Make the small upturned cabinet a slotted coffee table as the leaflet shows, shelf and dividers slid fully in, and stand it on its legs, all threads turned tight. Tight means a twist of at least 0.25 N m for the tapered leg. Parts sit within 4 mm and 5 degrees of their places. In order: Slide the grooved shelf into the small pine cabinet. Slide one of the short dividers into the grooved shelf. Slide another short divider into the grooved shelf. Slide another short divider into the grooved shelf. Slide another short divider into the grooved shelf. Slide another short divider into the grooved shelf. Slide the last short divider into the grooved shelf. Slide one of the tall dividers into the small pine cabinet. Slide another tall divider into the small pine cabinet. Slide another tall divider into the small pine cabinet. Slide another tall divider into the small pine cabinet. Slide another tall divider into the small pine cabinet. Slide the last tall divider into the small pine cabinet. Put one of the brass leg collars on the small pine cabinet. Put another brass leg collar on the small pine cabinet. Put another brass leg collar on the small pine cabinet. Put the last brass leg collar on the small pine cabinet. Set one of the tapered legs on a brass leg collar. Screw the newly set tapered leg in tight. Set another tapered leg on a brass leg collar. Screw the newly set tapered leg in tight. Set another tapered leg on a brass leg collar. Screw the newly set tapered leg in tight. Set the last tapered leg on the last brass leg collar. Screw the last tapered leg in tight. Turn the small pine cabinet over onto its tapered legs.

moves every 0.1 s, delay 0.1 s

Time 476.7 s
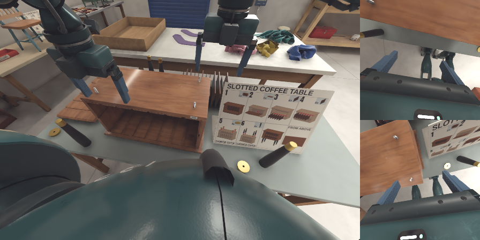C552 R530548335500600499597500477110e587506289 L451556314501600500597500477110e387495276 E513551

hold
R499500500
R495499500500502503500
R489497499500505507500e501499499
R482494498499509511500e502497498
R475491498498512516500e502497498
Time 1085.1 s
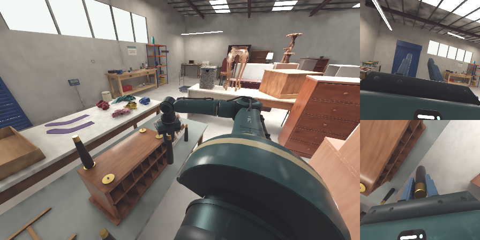C529 R486602378494599512593501538028e560544348 L361497232428454551558500581042e405550134 E440529

B499481503
B500483503
B500485502
B500488502
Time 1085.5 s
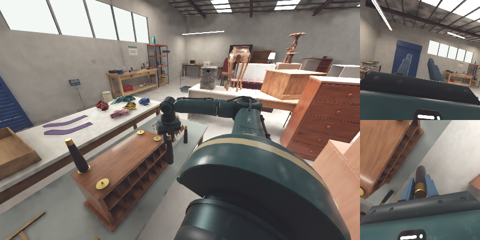C529 R486602378494599512593500538028e560544348 L361497232428454551558500581042e405550134 E440529

B500491502
L500500499 B500493501
B500495500
hold
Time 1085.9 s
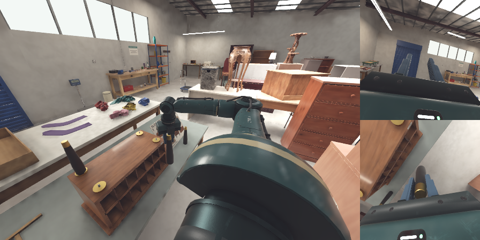C529 R486602378494599512593500538028e560544348 L361497232428454551558500581042e405550134 E440529

hold
hold
hold
hold
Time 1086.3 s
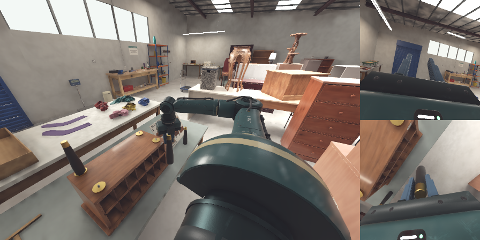C529 R486602378494599512593500538028e560544348 L361498232428454551558500581042e405550134 E440529

R490497495500498500500
R479494488500496500500
R467492482500495500500
R459490479500494500500
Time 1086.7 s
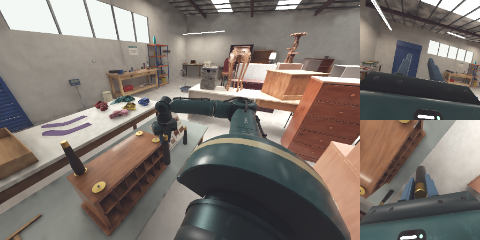C529 R478600373494599512591500542028e554547350 L361497232428454551558500581042e405550134 E440529

R456488477500492500500
R455488476500492500500
R455489475501492500500
R454489475501492500500
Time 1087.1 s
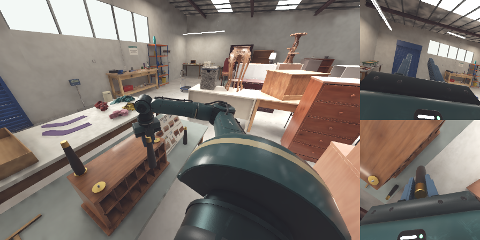C529 R459595363493599512585500553028e536553355 L361498232428454551558500582042e405550134 E440529

R454488476500493501500e454503503
R454488476500493501500
R454488475500492500500
R455489475500492500500
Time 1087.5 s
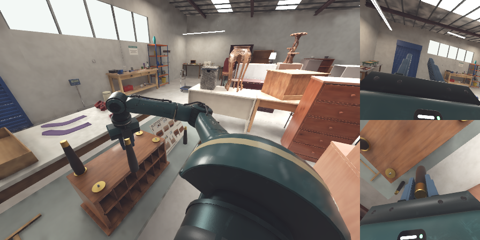C529 R438590352492599511579500562028e515553355 L361497232428454551558500581042e405550134 E440529

R456489476500492501500
R460490478500493501500
R470492484501495500500
R480495489500497500500
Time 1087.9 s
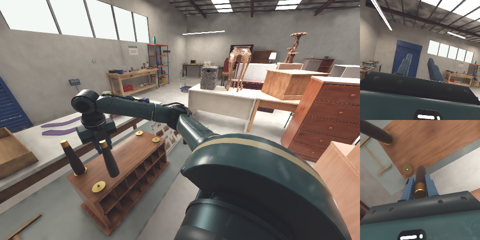C529 R422586343491599510572500569028e497552350 L361497232428454551558500582042e405550134 E440529

R490497494
R497499498500499500500
hold
hold
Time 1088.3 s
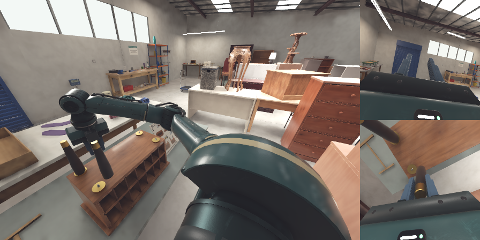C529 R419585341491599510571500571028e495552349 L361497232428454551558500581042e405550134 E440529

R493500494
R486502488500500501500
R482502484501500501500
R482503484
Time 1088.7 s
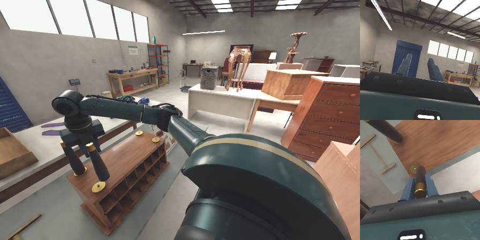C529 R414586337490599510571500571028e490552347 L361497232428454551558500581042e405550134 E440529

R487504488
R492506493500500501500
R497505497
R499502498
